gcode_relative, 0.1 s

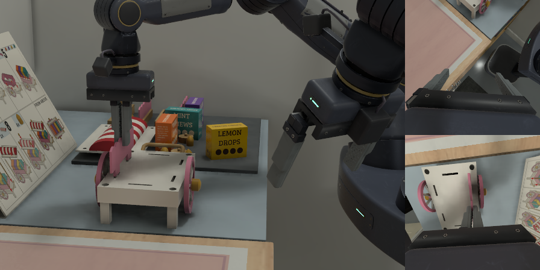R 608 12 122, -1 -1 -100, 98 -19 -1, 3. L 356 404 202, 22 -41 -88, -88 -47 0, 110. Base. Camera 546 1111 444, -7 -96 -28, -100 7 2

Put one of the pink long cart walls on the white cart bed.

T1 G91 G1 X0.1 Y0.5 Z-1.8 A0.0 B0.0 C0.0 S0.0
